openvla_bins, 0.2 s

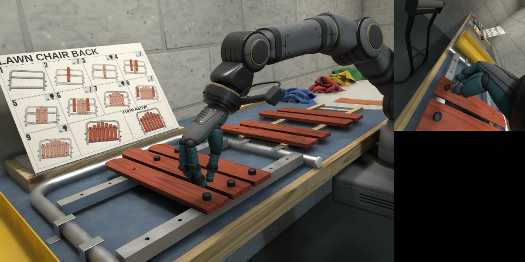R 13 74 513, 9 96 28, -86 22 -47, 4, tips 13 31 105, 21 48 106, 5 48 106. Base. Camera 289, -10 -96 -27

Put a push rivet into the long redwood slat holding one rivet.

131 110 152 129 135 130 105 128 124 128 127 131 127 128 134 128 128 128 128
